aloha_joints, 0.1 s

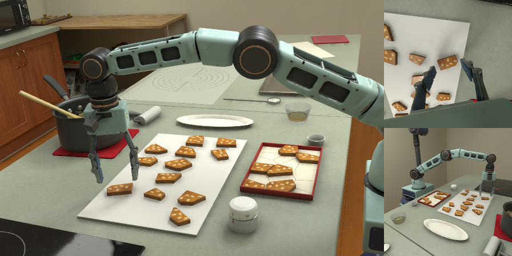R joints -16 56 -9 43 7 82 78, 681 146 62, 0 0 -100, 92 38 0, 76. Torso joints 322. Base. Camera 130 945 574, 36 -85 -39, -93 -36 -8
[-0.280, 0.969, -0.156, 0.751, 0.125, 1.426, 1.354, 0.55, 0.322, 0.000, 0.000, 0.000]

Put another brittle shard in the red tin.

[-0.281, 0.971, -0.155, 0.760, 0.124, 1.415, 1.349, 0.55, 0.322, 0.000, 0.000, 0.000]
